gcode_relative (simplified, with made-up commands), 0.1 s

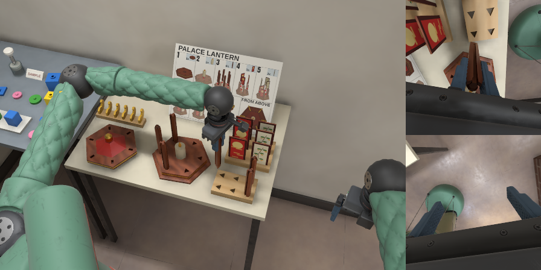R 510 -536 340, 0 0 -100, 0 -100 0, 110. L 668 -64 191, -1 0 -100, -99 16 1, 20. Base. Camera -48 -439 1236, 54 33 -78, 50 -87 -2

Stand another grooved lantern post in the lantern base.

T1 G91 G1 X0.0 Y-0.3 Z-0.1
T2 G91 G1 X10.0 Y18.5 Z1.3 A0.0 B0.1 C-4.4 S0.0
